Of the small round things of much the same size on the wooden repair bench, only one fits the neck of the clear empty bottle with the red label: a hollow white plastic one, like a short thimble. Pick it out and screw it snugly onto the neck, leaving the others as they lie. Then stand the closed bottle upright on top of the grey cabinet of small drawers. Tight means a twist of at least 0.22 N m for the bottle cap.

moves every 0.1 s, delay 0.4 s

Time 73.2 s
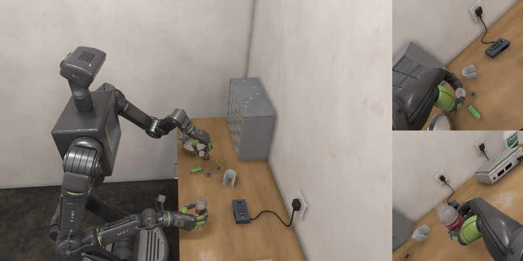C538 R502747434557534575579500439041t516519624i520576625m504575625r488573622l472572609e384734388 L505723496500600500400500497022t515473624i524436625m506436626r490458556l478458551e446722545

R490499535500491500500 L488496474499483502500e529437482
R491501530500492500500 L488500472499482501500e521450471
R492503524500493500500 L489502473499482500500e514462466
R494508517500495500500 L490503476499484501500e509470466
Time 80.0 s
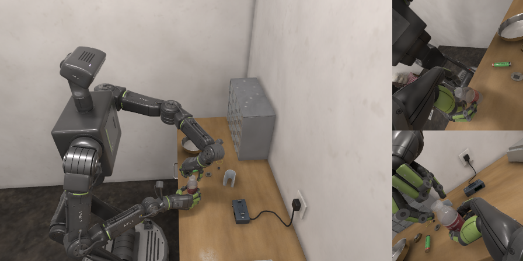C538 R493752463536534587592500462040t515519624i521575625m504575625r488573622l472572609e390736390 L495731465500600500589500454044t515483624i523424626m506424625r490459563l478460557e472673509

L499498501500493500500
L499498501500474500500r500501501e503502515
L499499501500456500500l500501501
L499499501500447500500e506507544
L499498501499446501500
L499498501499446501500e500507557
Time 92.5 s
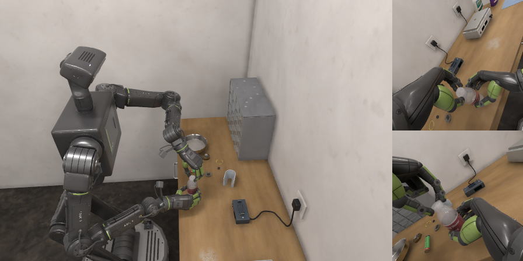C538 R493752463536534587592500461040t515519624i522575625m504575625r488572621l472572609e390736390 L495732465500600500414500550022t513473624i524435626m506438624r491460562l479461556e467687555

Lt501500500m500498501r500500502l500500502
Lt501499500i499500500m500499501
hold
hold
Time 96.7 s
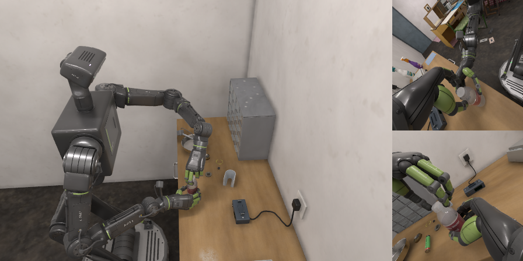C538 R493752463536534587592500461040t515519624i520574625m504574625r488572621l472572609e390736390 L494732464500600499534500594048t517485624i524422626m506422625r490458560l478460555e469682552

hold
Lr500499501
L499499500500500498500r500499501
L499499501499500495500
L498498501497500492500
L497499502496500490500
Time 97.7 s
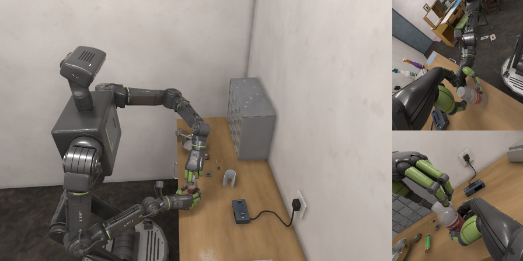C538 R493752463536534587592500462040t515519624i520574625m504574625r488572621l472572609e390735390 L494732464507600498535500594045t516483624i524423626m506423626r490460566l478461559e469682554

Rt500530491m501491498r500496499 L497500501496500489500e495499512
L498500501496500490500
L498500501497500492500
L497499501498500494500
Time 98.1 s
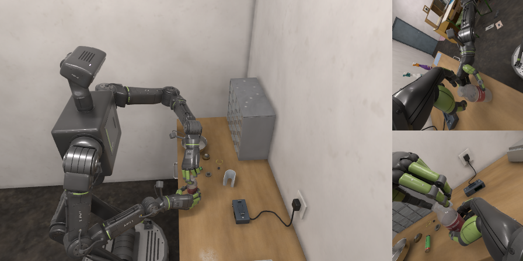C538 R493752463536534587592500462040t515519624i520574625m504574625r488572621l472572609e390735390 L494732464526596490534500594045t516483624i524423626m506423626r490460566l478461559e466683561

L498499500499500496500
hold
L499499500
hold
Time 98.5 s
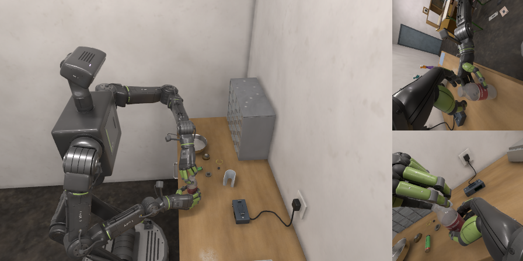C538 R493752463536534587592500462040t515519624i520574625m505575625r488572621l472572609e390736390 L494732465541590485534500594045t516483624i524423626m506423626r490460566l478461559e463684566

Lt499498500i500503500m500503500
L499499500t499488500i500513500m500513500
L497499499
Lt500489500i500513500m500513500
Lt500501500m500506500
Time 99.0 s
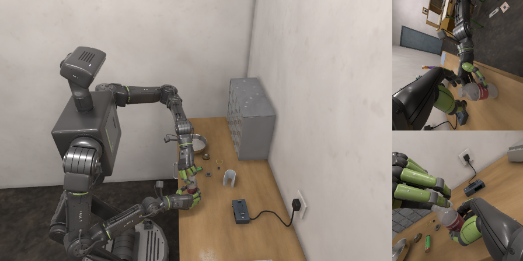C538 R493752463536534587592500462040t515519624i520574625m505575625r488572621l472572609e390736390 L494732465543589485534500594045t516483624i524423626m506423626r490460566l478461559e463684566

Lt502492498i499505498m500503498r500500499
Lt503479493i498510496m499506496r500500497l501499498
Lt504467487i497513494m499511493
Li497515494r500500497l501499497
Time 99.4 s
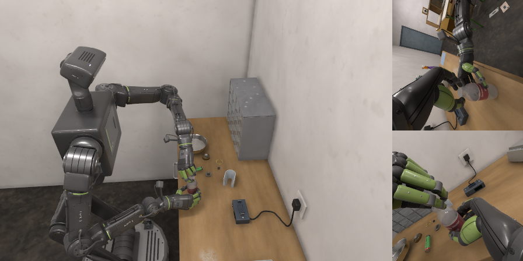C538 R493752463536534587592500462040t515519624i520574625m505575625r488572621l472572609e390736390 L493732464543589485534500594023t514474625i524435626m506436626r490460566l478461559e463684566

Lt505469488i497519493m500511495r500500497
Lt505471489l500500498
Rt501530491i500485497m500491498 Lt505477492i498517495m500508497r500500498l500500498
Lt502489497i499507498m500503499r500500499l500500499
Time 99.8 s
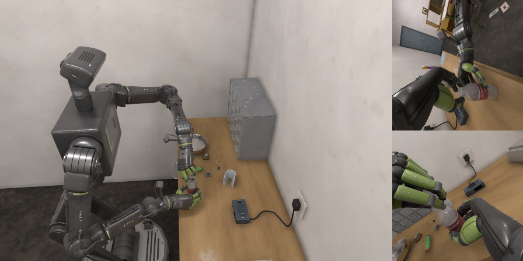C538 R493752463536534587592500462040t515519624i520574625m505575625r488572621l472572609e390736390 L493732464543589485534500594019t514471624i524435626m506440624r490460564l479460558e463684566

Lt500500499i499499500m500499500r500500501l500500501
Lt499502500i499497500m500497500
Lt499503500i499495500m500495500
Lt500503500i500495500m500495500
Li500497500
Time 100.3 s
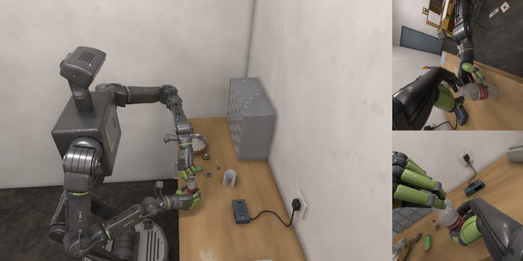C538 R493752463536534587592500462040t515519624i521574625m505575625r488572621l472572609e390736390 L493732464543589484534500594018t514471624i524435626m506441623r490460561l479460555e463684566

Lm500498500
hold
L498499500
L498500501
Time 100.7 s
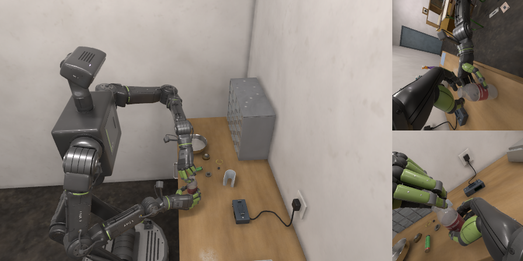C538 R493752463536534587592500462040t515519624i521574625m505575625r488572621l472572609e390736390 L493732464543589485534500594028t513476624i523430626m506436623r490460562l479460556e463684566

L497501501
L497502501
hold
hold
hold
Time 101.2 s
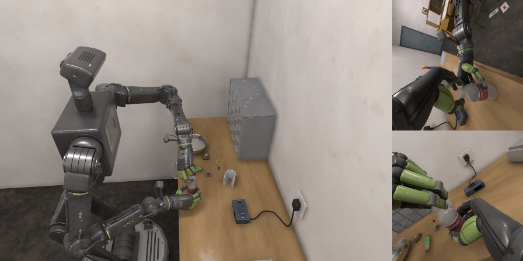C538 R493752463536534587592500462040t515519624i521574625m505575625r488572621l472572609e390736390 L493732465543589485534500594029t513476624i523429626m506435623r490460562l479460556e463684566

Lt502501501i500506500m500501502r500500504l500501504
Rt502530491
Li500506500m500502502
Li500506499m500504500
Lt501490498i500505498m500504498l500500499
Lt502479495i499509497m500508496r500500497l501500497
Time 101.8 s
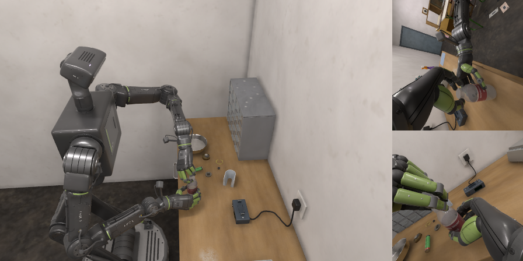C538 R493752463536534587592500462040t515519624i521574625m505575625r488572621l472572609e390736390 L492733465543589485534500594029t513477624i523430626m506435624r490460563l479460557e463685566

Lt502475493i499509497m500509496
Li498510497m500510496r500500497l501499497
Lt502477493i498511496m500511495r500500497l501500497
Lt502477493i498512496m500512495r500500497
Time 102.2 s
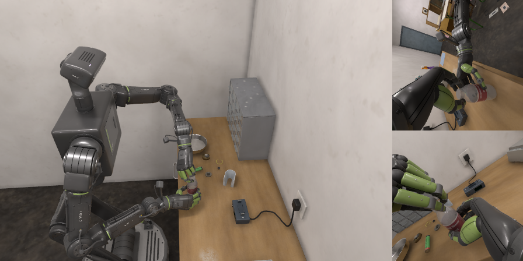C538 R493752463536534587592500462040t516519624i521574625m505575625r488572621l472572609e390736390 L492733465543589485534500594025t515477624i523438625m506437625r490460566l478461560e463685566

Lt502476493r500500497l500500498
Lt502475492m499512495r500500497l500500498
Li498512496l500500498
Lt503474491m499513495r500499497l500499498
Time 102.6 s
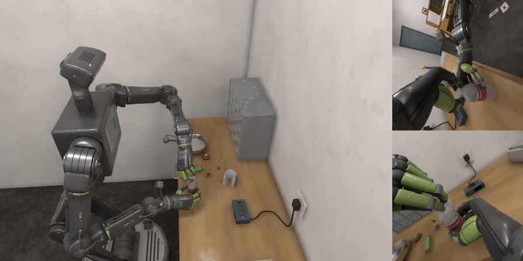C538 R493752463536534587592500462040t516519624i521574625m505575625r488572621l472572609e390736390 L492733465543589485534500594022t515474624i523438625m506437625r490460562l479460556e463685566

Lt503473491i498513496
Rt501520495i500490498m500494498r500498500 Lm499513494l500499499
Rt500505500i500498500m500499500r500499500 Lt503472490i498514495r499499499l500499499
Rt500498500i500502500m500502500r500502500l500502500 Lm500514494
R499499500t500497500i500503500m500503500r500504500l500504500 Lt503471490r499499499l500499499
Rt499493500i500506500m500506500r500506500l500510500
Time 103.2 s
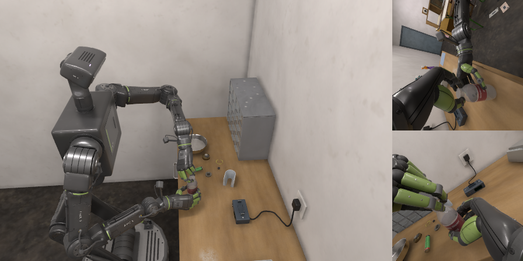C538 R493752463536534587592500462040t516519624i521575625m505575625r488572621l472572609e390736390 L492733465543589485534500594021t515474624i524438625m506438625r491459557l479459552e463685566

Rt499482499i499519499m500515500r500516500l501516500 Lt503470489r500498499
Rt499479499i499522499m500521499r500517501l500521496 Li497514495m499514493
Rt500486500i500514500m499515500r500517500 Lt503469489m498515493
Rt500495500i500504500m499507500 Lt503469488i497515494
hold
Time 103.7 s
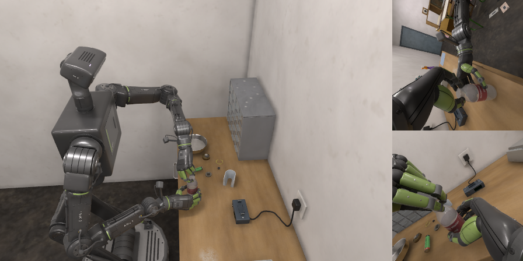C538 R493752463536534587592500461052t516513624i522580625m505580625r488578622l472579609e390736390 L492733465543589485534500594021t515474624i524438625m507438625r490458556l478458551e463685567

Rt500501500i500499500m500499500
hold
hold
R499499499
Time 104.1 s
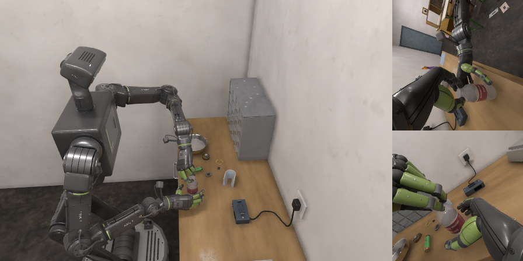C538 R493752463536534587592500462087t515495624i521598625m504598625r488596622l473594607e390736390 L492733465543589485534500594021t515474624i523438625m505438625r490457556l478458551e463685567

R498498498 L499496500
R497496494 L499490500
R495493489 L499481500
R492490484 L499473500
R490488480 L499466501500499500500
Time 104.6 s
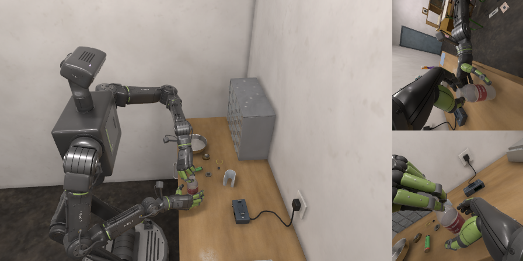C538 R493752463536534587592500462085t515496624i521597625m504597625r488597622l473594607e390735389 L492732465543589485534500594021t515473624i523438625m505438625r490457556l478458551e463684566

R489486476 L502459504500495500500t502470489
R488485474 L506455507500491500500
R489486474 L511455512499487501500e500473507
R490487477 L515456517499485501500
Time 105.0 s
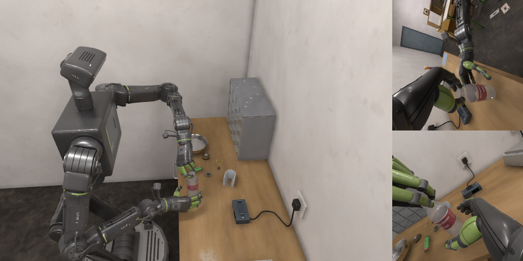C538 R491749457536534587592500462085t515496624i521597625m504597625r488597622l473594607e388733385 L492724465543589485534500594021t515473624i523438625m505438625r490457556l478458551e464681567

R491488481 L519457521500484500500
R493490485 L521459524500483500500
R494492488 L522461525500483500500
R495494491 L524462525500483500500
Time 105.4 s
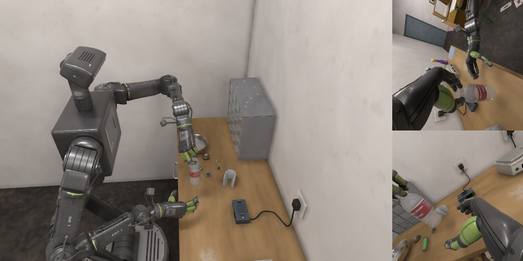C538 R486742445536534587592500462085t515496624i521597625m504597625r488597622l473594607e383723372 L497703470544589492517500599021t514474624i523438625m505438625r490457556l478458551e464668570

R497497495 L524463525500483500500
R499498499 L524464526500483500500
L524464526500483500500e496477501
L524464526500483500500
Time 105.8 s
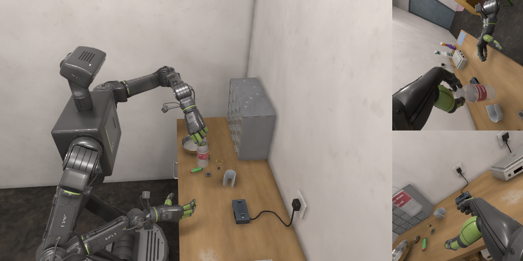C538 R483739440536534587592500462085t515496624i521597625m504597625r488597622l473594607e380718367 L508687480545589504491500600021t514474624i523438625m505438625r490457556l478458551e462659573

L525464527501483499500
L526465528501483499500
L527468528500484500500
L528471530500484500500
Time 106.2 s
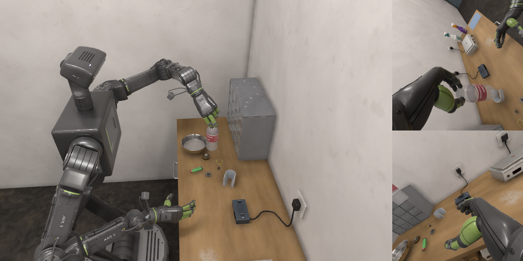C538 R484739439536534587592500462085t515496624i521597625m504597625r488597622l473594607e380717367 L517674490543590513469500595021t514474624i523438625m505438625r490457556l478458551e461652573

L529474532500483500500
L531478533500483499500
L533483534500483499500t501470488
L534488535501483500500e504489485
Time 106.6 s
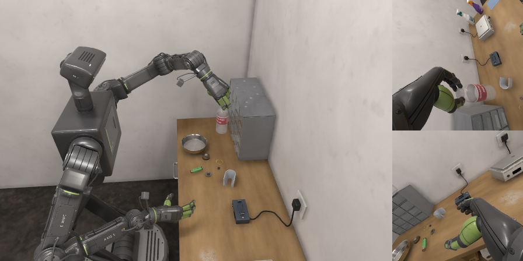C538 R483739439536534587592500462085t515496624i521597625m504597625r488597622l473594607e380718367 L529659502538589524447500585021t514474624i523438625m505438625r490457556l478458551e461644571

L534494536501483500500e505491484
L534498535500484499500e507495482
L532501533500485499500e507498480
L528502530501487499500t505470489
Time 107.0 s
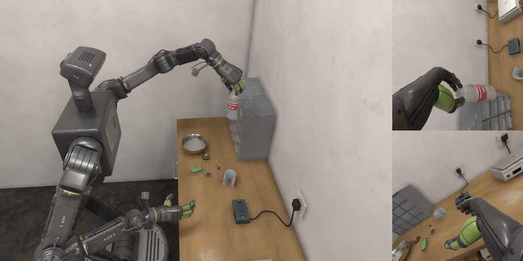C538 R483739439536534587592500462085t515496624i521597625m504597625r488597622l473594607e380718367 L545651519529590534425499566021t513474624i523438625m505438625r490457556l478458551e462638564

L524502526501491499500
L520502521501495499500
L515501517
L510501513
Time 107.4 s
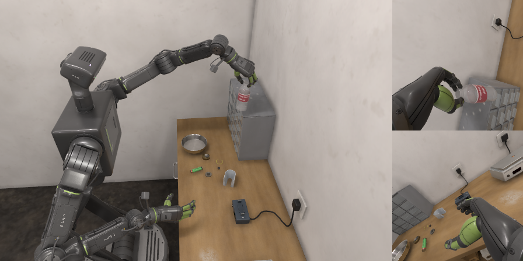C538 R484739439536534587592500462085t515496624i521597625m504597625r488597622l473594607e380718367 L558650532522590539413500549021t512474624i523439625m505437625r490457556l478458551e464636558

L505500507
hold
hold
hold
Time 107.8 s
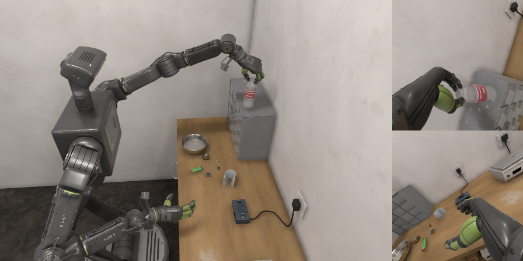C538 R484739439536534587592500462085t515496624i521597625m504597625r488597622l473594607e380717367 L566651540519589541410500543021t513474624i523439625m505437625r490457556l478458551e468635549

hold
hold
L498499502
hold
hold
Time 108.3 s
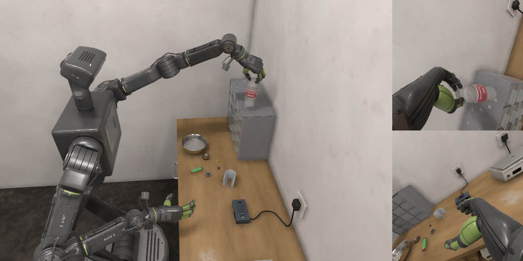C538 R483739439536534587592500462085t515496624i521597625m504597625r488597622l473594607e380717367 L567651541520589541410500544021t513474624i523439625m505437625r490457556l478458551e468635546

hold
L502505501499500499500
L506510502
L506511503499500499500t505469489
L504508502
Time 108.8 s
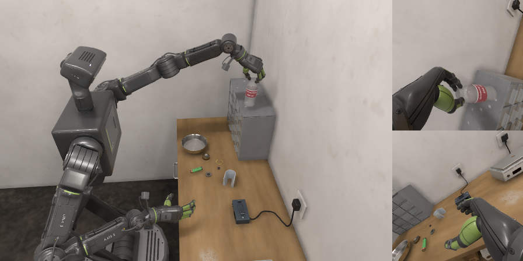C538 R484739439536534587592500462085t515496624i521597625m504597625r488597622l473594607e380717367 L567651541520589541410500544021t513474624i523439625m505437625r490457556l478458551e468635546

L502506502500500499500
L500505501500500499500
L499505501
L498505501
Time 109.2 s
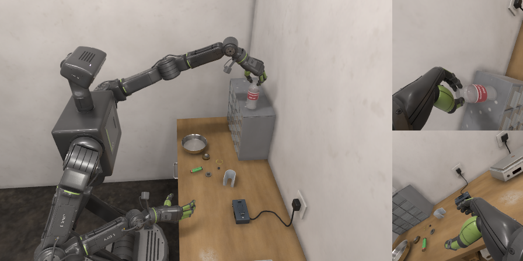C538 R484739439536534587592500462085t515496624i521597625m504597625r488597622l473594607e380717367 L570655542521589540410502544021t513474624i523439625m505438625r490457556l478458551e469637545

L498504501
hold
hold
L500502501t504477493i499511496m501511495
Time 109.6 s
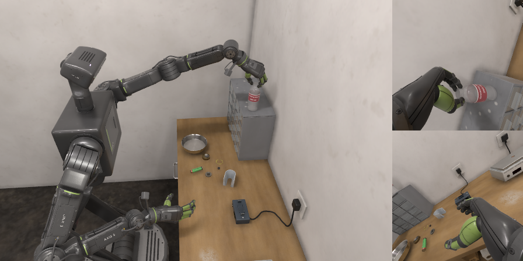C538 R483739439536534587592500462085t515496624i521597625m504597625r488597622l473594607e380717367 L571658542522589540410502544021t513474624i523439625m505438625r490457556l478458551e469639547

L500501501t501492498i500504499m500504498
Lt500501500i500499500m500499500
L499501501t500503500i499496500m499497500
Lt500504500i499494500m499495500
